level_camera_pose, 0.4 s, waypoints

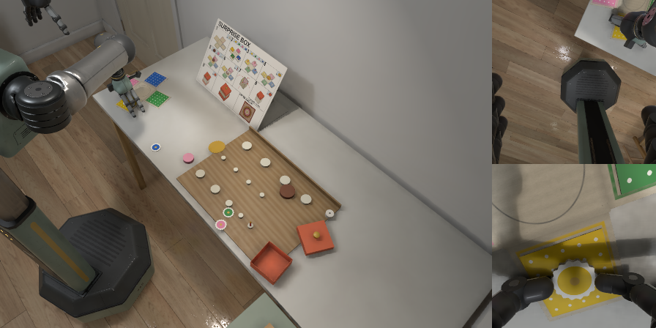R -515 1249 1210, 4 100 -4, 66 -5 -75, 34, tips 0 -26 128, 23 89 139, 0 25 129, -23 90 139. L -704 856 1215, 0 100 0, 88 0 -47, 126, tips 0 76 145, 23 -74 147, 0 -74 147, -23 -74 147. Base. Camera 1252, 1 82 58, 100 -1 0
R371812552504600496566495425034t500500500i500500500m500500500r500500500 L324714554500600500588500453126t500500500i500500500m500500500r500500500 B500500500

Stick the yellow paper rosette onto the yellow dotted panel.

R371812553503600496566495425036t500499500i500499501m500502500r500501500
